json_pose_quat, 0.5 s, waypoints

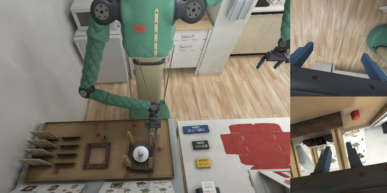R 597 31 90, 90 -6 -42, 7 100 1, 34. L 149 848 316, 0 0 -100, 0 -100 0, 110. Base. Camera 983 25 1146, -57 -4 -82, -2 100 -3
{"right": {"position": [0.597, 0.031, 0.090], "rotation": [0.536, 0.031, 0.843, -0.016], "gripper": 0.034}, "left": {"position": [0.149, 0.848, 0.316], "rotation": [0.001, 1.000, 0.000, -0.001], "gripper": 0.110}, "base": [0.000, 0.000, 0.000]}

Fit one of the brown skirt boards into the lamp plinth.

{"right": {"position": [0.558, -0.049, 0.100], "rotation": [0.477, 0.108, 0.872, 0.027], "gripper": 0.024}, "left": {"rotation": [0.001, 1.000, -0.001, -0.002]}}
